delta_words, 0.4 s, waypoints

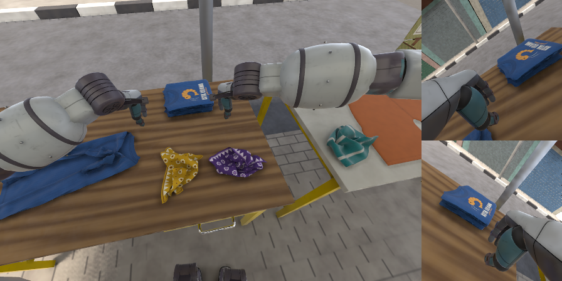R 60 505 492, 0 100 0, -19 0 98, 30, tips 21 33 153, 30 83 154, 6 83 155. L -283 508 454, 0 100 0, 18 0 -98, 28, tips 21 -34 153, 30 -82 154, 6 -82 154. Base. Head 0 56. Camera 1406, 0 83 56, 100 0 0

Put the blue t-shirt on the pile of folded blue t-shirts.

R left 82 near 43 ccw 24 open 4t501498500i500502500m500502500 L left 24 up 1 near 6 cw 17 open 6t500503500i500497500m500497500 B500500500
